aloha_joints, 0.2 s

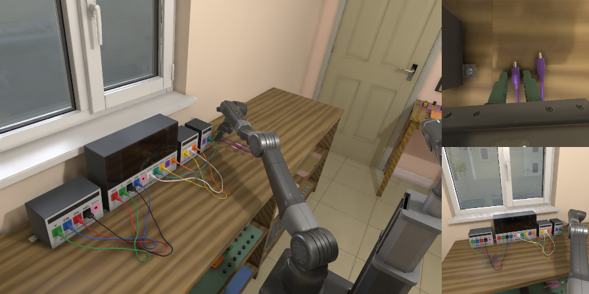R joints 33 73 9 15 78 -38, 759 -463 16, 42 4 -91, 8 -100 0, 24. Torso joints 282. Base. Camera 7 811 851, 42 -74 -52, -83 -55 11
[0.578, 1.270, 0.163, 0.268, 1.364, -0.666, 0.22, 0.282, 0.000, 0.000, 0.000]

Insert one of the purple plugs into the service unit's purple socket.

[0.579, 1.274, 0.156, 0.268, 1.364, -0.663, 0.22, 0.282, 0.000, 0.000, 0.000]
